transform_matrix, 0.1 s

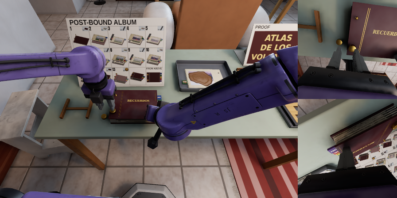R 421 10 63, 59 27 -76, -2 95 32, 0. L 419 187 90, 0 0 -100, -1 -100 0, 33. Base. Head 4 53. Camera 123 5 546, 60 4 -80, 7 -100 0
right matrix: -0.807 -0.018 0.590 0.421 0.174 0.948 0.267 0.010 -0.564 0.318 -0.762 0.063; gripper: 0.000
left matrix: 1.000 -0.010 -0.003 0.419 -0.010 -1.000 -0.005 0.187 -0.003 0.005 -1.000 0.090; gripper: 0.033
base: 0.000 0.000 0.000
head: 0.071 0.930

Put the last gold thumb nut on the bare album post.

right matrix: -0.810 -0.017 0.586 0.422 0.172 0.949 0.265 0.010 -0.560 0.316 -0.766 0.060
left matrix: 0.809 0.587 -0.003 0.419 0.587 -0.809 0.003 0.198 -0.001 -0.004 -1.000 0.088
head: 0.072 0.929
